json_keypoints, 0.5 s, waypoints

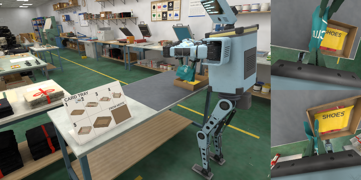R 420 2 1030, -27 0 -96, 0 -100 0, 12. L 302 6 1029, 27 -5 -96, -2 -100 5, 4. Base. Camera -520 1381 1474, 71 -58 -40, -65 -76 -5
{"right": {"points": [453.0, 2.3, 1145.4, 420.3, 18.0, 1029.9, 420.4, -13.9, 1030.0]}, "left": {"points": [269.7, 12.3, 1144.5, 302.0, -5.7, 1029.8, 302.3, 17.9, 1028.6]}, "base": [0.0, 0.0, 0.000]}

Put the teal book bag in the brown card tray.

{"right": {"points": [453.9, 3.2, 1145.2, 421.1, 16.5, 1029.7, 421.2, -10.9, 1029.7]}, "left": {"points": [270.6, 13.6, 1144.3, 302.6, -5.2, 1029.5, 302.9, 19.6, 1028.2]}, "base": [-0.1, -21.1, 0.000]}
